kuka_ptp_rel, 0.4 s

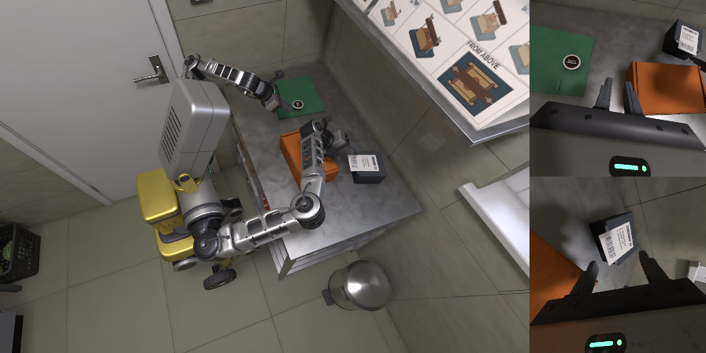R joints 110 11 -103 78 -119 85 1, 618 -68 141, 70 -30 -64, 59 -25 77, 72. L joints 114 61 -90 121 -103 72 51, 491 203 178, 70 -16 -70, -22 -98 0, 20. Torso joints 277. Base. Camera 129 -431 933, 18 43 -88, 93 -38 0

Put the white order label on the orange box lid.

R: PTP_REL {A1 -3.87, A2 -0.37, A3 -1.90, A4 -5.75, A5 -2.54, A6 -5.67, A7 -2.47}
